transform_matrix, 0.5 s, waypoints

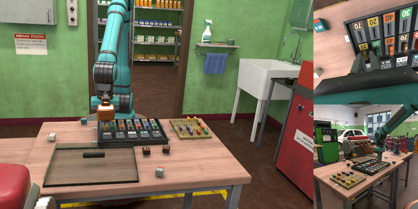R 469 -327 41, 0 0 -100, 44 90 0, 22. Camera 1367 -802 532, -72 60 -36, 62 78 7
matrix: -0.896 0.445 0.000 0.469 0.445 0.896 -0.002 -0.327 -0.001 -0.002 -1.000 0.041; gripper: 0.022

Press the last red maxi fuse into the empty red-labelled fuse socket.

matrix: -0.897 0.441 0.002 0.508 0.441 0.897 0.000 -0.272 -0.002 0.000 -1.000 0.076
